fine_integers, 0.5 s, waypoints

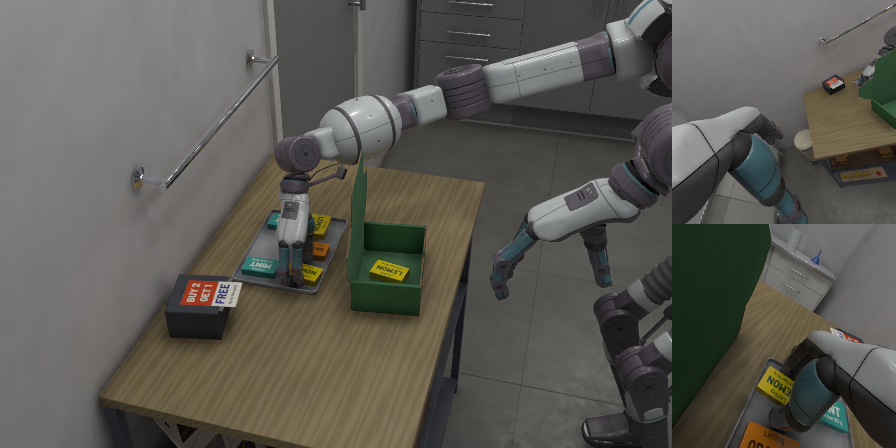R 927 75 29, -8 0 -100, 33 95 -2, 58, tips 22 19 153, 30 97 155, 6 97 155. L 556 611 427, 0 0 -100, -100 0 0, 119, tips 21 14 152, 30 -130 154, 6 -130 154. Base. Camera 862 1434 1128, -1 -81 -59, -100 3 -2
92676,7549,2870,-5067,-30170,139,5756,2157,1906,15332,2993,9712,15493,580,9693,15470,55612,61127,42657,22196,-22197,11,11900,2139,1351,15194,2993,-12961,15359,577,-13014,15447,0,0,0

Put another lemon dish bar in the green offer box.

92690,7717,2888,-5138,-30226,-74,4180,2157,2606,15332,2990,9020,15498,582,8777,15471,55649,61125,42631,22193,-22195,11,11900,2139,1351,15194,2993,-12962,15359,577,-13014,15447,1,10,-1
